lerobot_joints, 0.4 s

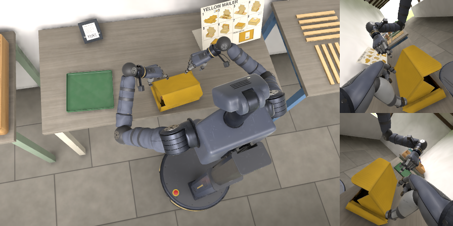R joints 36 32 -35 109 82 -79 -39, 452 -61 201, 2 20 -98, 1 98 20, 53, tips 15 0 125, 15 93 125, 6 43 74, -10 40 66, -21 39 60. L joints 31 35 -22 103 90 -89 -51, 459 138 191, -5 -22 -97, 1 97 -22, 53, tips 15 -1 124, 15 -93 125, 6 -44 74, -10 -40 66, -22 -39 59. Torso joints 742. Base. Camera -162 412 1534, 30 -18 -94, -36 -93 6
{"right_j1.pos": 36.5, "right_j2.pos": 32.2, "right_j3.pos": -34.8, "right_j4.pos": 109.3, "right_j5.pos": 82.3, "right_j6.pos": -79.3, "right_j7.pos": -39.3, "right_grip.pos": 55, "right_thumb_x.pos": 15.1, "right_thumb_y.pos": 0.4, "right_thumb_z.pos": 124.8, "right_index_x.pos": 14.7, "right_index_y.pos": 93.0, "right_index_z.pos": 125.3, "right_middle_x.pos": 6.3, "right_middle_y.pos": 43.0, "right_middle_z.pos": 74.4, "right_ring_x.pos": -10.2, "right_ring_y.pos": 40.3, "right_ring_z.pos": 65.9, "right_little_x.pos": -21.3, "right_little_y.pos": 39.4, "right_little_z.pos": 60.0, "left_j1.pos": 30.9, "left_j2.pos": 34.6, "left_j3.pos": -22.3, "left_j4.pos": 102.6, "left_j5.pos": 89.8, "left_j6.pos": -89.5, "left_j7.pos": -51.4, "left_grip.pos": 55, "left_thumb_x.pos": 14.6, "left_thumb_y.pos": -0.5, "left_thumb_z.pos": 124.4, "left_index_x.pos": 15.2, "left_index_y.pos": -93.5, "left_index_z.pos": 125.3, "left_middle_x.pos": 6.2, "left_middle_y.pos": -43.6, "left_middle_z.pos": 74.4, "left_ring_x.pos": -9.9, "left_ring_y.pos": -40.1, "left_ring_z.pos": 66.0, "left_little_x.pos": -21.6, "left_little_y.pos": -39.0, "left_little_z.pos": 59.3, "t1.pos": 741.6, "forward.pos": 0.0, "left.pos": 0.0, "turn_left.pos": 0.0}

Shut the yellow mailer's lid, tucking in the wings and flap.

{"right_j1.pos": 49.4, "right_j2.pos": 27.1, "right_j3.pos": -42.0, "right_j4.pos": 116.5, "right_j5.pos": 74.4, "right_j6.pos": -89.8, "right_j7.pos": -22.3, "right_grip.pos": 55, "right_thumb_x.pos": 15.0, "right_thumb_y.pos": 0.3, "right_thumb_z.pos": 124.8, "right_index_x.pos": 14.8, "right_index_y.pos": 93.2, "right_index_z.pos": 125.2, "right_middle_x.pos": 6.3, "right_middle_y.pos": 43.7, "right_middle_z.pos": 74.3, "right_ring_x.pos": -10.2, "right_ring_y.pos": 40.4, "right_ring_z.pos": 65.7, "right_little_x.pos": -21.0, "right_little_y.pos": 39.4, "right_little_z.pos": 60.0, "left_j1.pos": 46.0, "left_j2.pos": 26.5, "left_j3.pos": -31.9, "left_j4.pos": 85.7, "left_j5.pos": 88.1, "left_j6.pos": -99.4, "left_j7.pos": -43.9, "left_grip.pos": 55, "left_thumb_x.pos": 14.7, "left_thumb_y.pos": -0.4, "left_thumb_z.pos": 124.4, "left_index_x.pos": 15.3, "left_index_y.pos": -93.7, "left_index_z.pos": 125.3, "left_middle_x.pos": 5.7, "left_middle_y.pos": -43.5, "left_middle_z.pos": 74.7, "left_ring_x.pos": -10.0, "left_ring_y.pos": -40.4, "left_ring_z.pos": 66.7, "left_little_x.pos": -21.3, "left_little_y.pos": -39.0, "left_little_z.pos": 59.8, "t1.pos": 741.5, "forward.pos": 0.2, "left.pos": 0.0, "turn_left.pos": 0.0}
